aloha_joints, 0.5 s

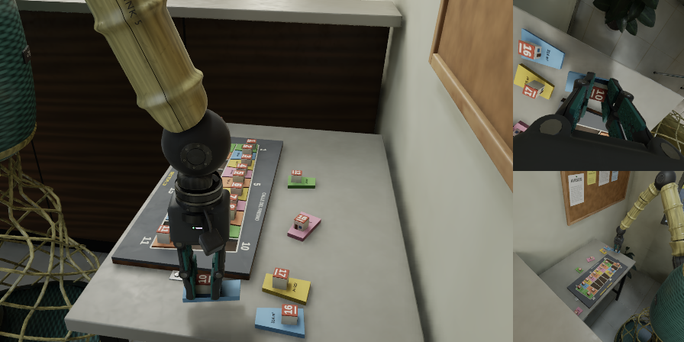R joints 150 35 -27 119 -35 -22 95, 508 -581 67, -1 0 -100, -97 23 1, 23. Torso joints 662. Base. Camera 457 -1090 541, 22 84 -49, 97 -24 1
[2.613, 0.605, -0.466, 2.071, -0.616, -0.382, 1.666, 0.21, 0.662, 0.000, 0.000, 0.000]

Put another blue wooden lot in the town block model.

[2.687, 0.692, -0.345, 2.107, -0.936, -0.515, 1.130, 0.00, 0.662, 0.000, 0.000, 0.000]
